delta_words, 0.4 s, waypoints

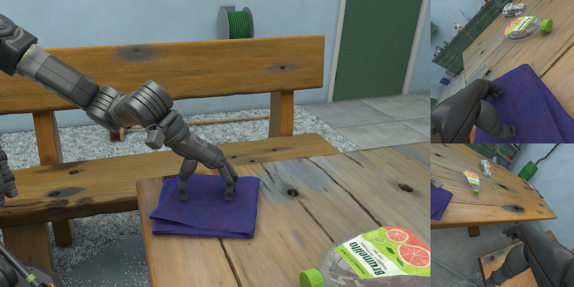R -290 235 395, 0 100 0, 87 0 -50, 96, tips 15 -12 123, 21 106 124, 4 106 125, -13 107 122, -28 104 102. L -19 437 663, 0 100 0, -100 0 -5, 74, tips 15 -2 125, 21 -91 125, 4 -91 126, -12 -92 122, -28 -93 108. Camera 1209, 0 43 90, 100 0 0

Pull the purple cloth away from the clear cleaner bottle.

R right 0 L left 15 up 1 away 11 ccw 20 close 1t500501499i501501500m500500499r500500500l500499500
